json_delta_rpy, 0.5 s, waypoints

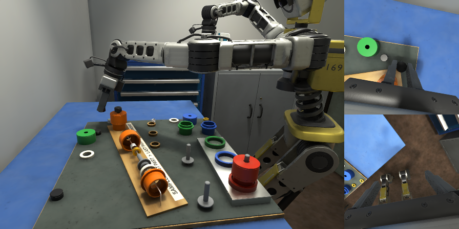R 392 -157 1045, 0 0 -100, 0 -100 0, 110. L 672 311 914, 35 15 -93, 38 -92 0, 24. Base. Camera 218 941 1170, 28 -89 -35, -95 -30 3

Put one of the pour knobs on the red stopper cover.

{"right": {"position": {"x": -0.3, "y": -0.1, "z": -0.4}}, "left": {"position": {"x": -100.5, "y": 38.5, "z": 59.9}, "rotation": {"roll": -0.1, "pitch": 0.2, "yaw": 0.0}, "grip": 0.00}}
